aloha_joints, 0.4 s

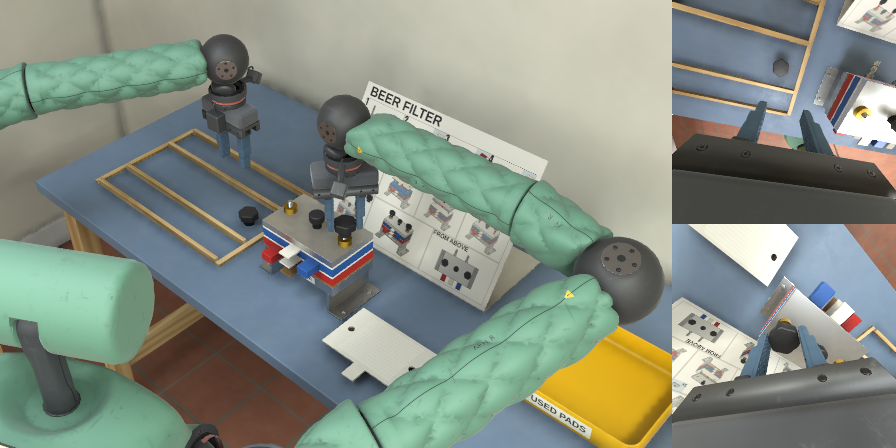R joints 111 45 -95 115 -73 93 -137, 673 -150 180, 0 0 -100, -43 90 0, 40. L joints 110 36 -96 97 106 -94 36, 787 111 193, 0 0 -100, -42 -91 0, 48. Torso joints 464. Camera -460 -528 1145, 73 26 -63, 32 -95 -1
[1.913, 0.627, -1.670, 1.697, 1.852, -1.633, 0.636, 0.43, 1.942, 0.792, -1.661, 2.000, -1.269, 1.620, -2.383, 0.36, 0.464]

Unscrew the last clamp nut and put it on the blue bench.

[1.914, 0.626, -1.669, 1.698, 1.852, -1.634, 0.638, 0.43, 1.954, 0.793, -1.649, 1.992, -1.257, 1.636, -2.386, 0.26, 0.464]
